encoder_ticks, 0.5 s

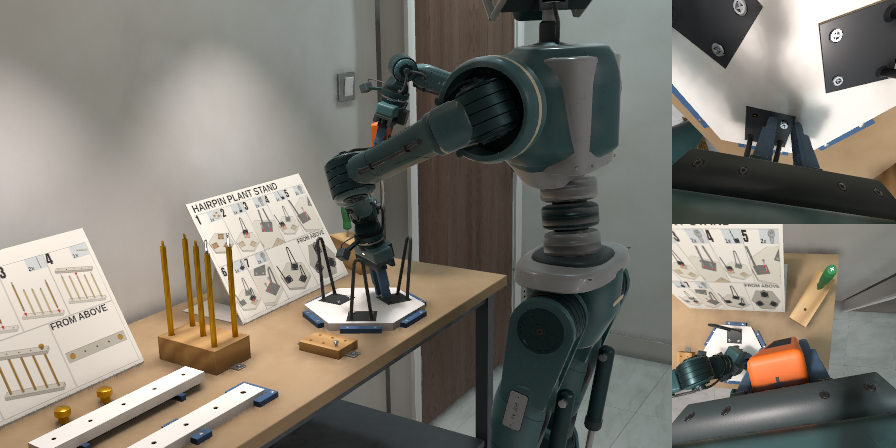R joints 73 43 -58 97 -111 96 -149, 545 -213 341, 30 7 -95, 27 -96 1, 42. L joints 65 4 -103 63 -95 60 120, 440 -44 33, -11 -18 -98, 86 -50 0, 21. Torso joints 501. Base. Camera -540 1491 647, 57 -79 -24, -82 -58 -4
2875,2533,1389,3151,782,3141,349,42,2791,2099,876,2766,966,2729,3408,21,501,0,0,2048

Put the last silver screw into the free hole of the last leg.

2876,2532,1389,3152,782,3143,350,32,2832,2156,877,2888,961,2754,3453,21,501,0,0,2048
